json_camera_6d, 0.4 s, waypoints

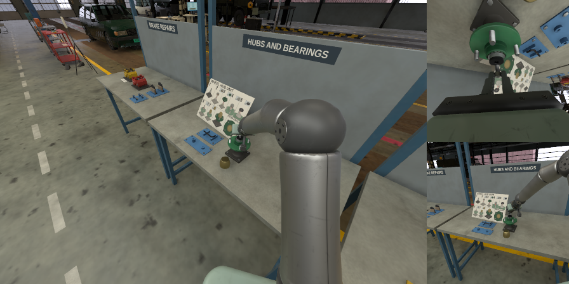R 146 -52 848, 3 6 100, -100 -4 3, 15. Camera 699, 0 -75 -66
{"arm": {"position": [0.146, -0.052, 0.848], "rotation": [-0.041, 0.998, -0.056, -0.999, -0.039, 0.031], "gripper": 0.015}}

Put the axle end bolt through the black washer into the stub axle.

{"arm": {"position": [0.147, -0.050, 0.850], "rotation": [-0.045, 0.997, -0.057, -0.999, -0.043, 0.032], "gripper": 0.000}}
